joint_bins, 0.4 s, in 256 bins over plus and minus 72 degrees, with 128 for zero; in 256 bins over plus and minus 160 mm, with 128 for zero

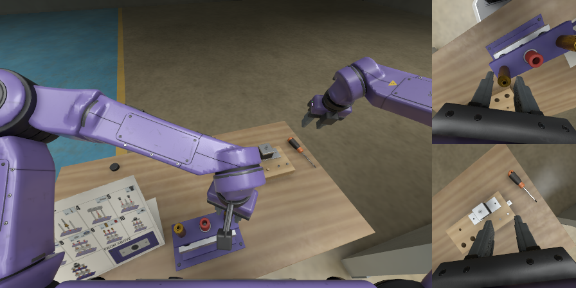R joints 146 58 39 106 77 83 23, 546 -331 312, 34 -6 -94, -17 -98 0, 38. L joints 121 14 83 124 90 89 -126, 265 -34 266, 0 0 -100, 40 92 0, 38. Torso joints 750. Base. Head 0 50. Camera 127 0 701, 64 0 -77, 0 -100 0

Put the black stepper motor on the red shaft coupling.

128 128 128 128 128 128 128 104 134 130 133 124 134 135 121 104 129 128 128 128 128 128
